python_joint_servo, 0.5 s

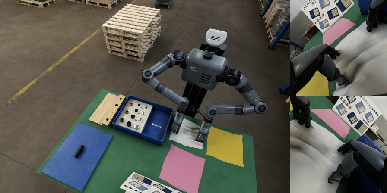R joints 69 43 -86 117 -149 75 -88, 429 7 856, 2 0 -100, 99 12 2, 92, tips 17 -7 124, 29 102 125, 6 102 125, -18 102 121. L joints 5 65 -54 138 0 -74 82, 409 184 857, 1 0 -100, -99 -12 -1, 86, tips 17 6 124, 28 -99 125, 6 -94 126, -17 -96 123. Torso joints 683. Base. Camera 1149 79 1985, -58 -31 -76, -51 86 3
right.servo_j([1.196, 0.749, -1.500, 2.037, -2.593, 1.310, -1.529])
right.gripper.move(0.092)
right.move_thumb(0.017, -0.007, 0.124)
right.move_index(0.029, 0.102, 0.125)
right.move_middle(0.006, 0.102, 0.125)
right.move_ring(-0.018, 0.102, 0.121)
left.servo_j([0.092, 1.133, -0.940, 2.404, -0.002, -1.288, 1.434])
left.gripper.move(0.086)
left.move_thumb(0.017, 0.006, 0.124)
left.move_index(0.028, -0.099, 0.125)
left.move_middle(0.006, -0.094, 0.126)
left.move_ring(-0.017, -0.096, 0.123)
torso.move(0.683)
base.move(0.000, 0.000, 0.000)

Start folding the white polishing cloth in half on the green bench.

right.servo_j([1.193, 0.748, -1.504, 2.034, -2.600, 1.306, -1.527])
right.gripper.move(0.096)
right.move_thumb(0.017, -0.011, 0.123)
right.move_middle(0.006, 0.107, 0.124)
left.servo_j([0.089, 1.132, -0.942, 2.402, 0.000, -1.287, 1.434])
left.gripper.move(0.096)
left.move_thumb(0.017, 0.014, 0.121)
left.move_index(0.029, -0.106, 0.123)
left.move_middle(0.006, -0.111, 0.124)
left.move_ring(-0.018, -0.107, 0.121)
